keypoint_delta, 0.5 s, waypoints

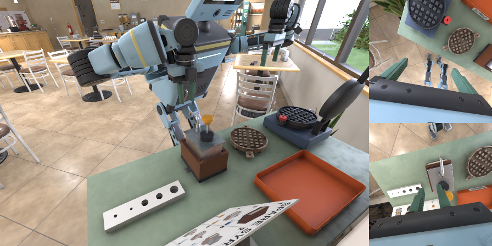R 0 248 543, 0 100 0, 89 0 46, 30. L 403 197 838, 1 100 0, -75 1 -66, 110. Base. Camera 555, -2 54 84, 100 3 0

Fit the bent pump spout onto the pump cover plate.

R479491488498500501498500501 L500500500 B500500500
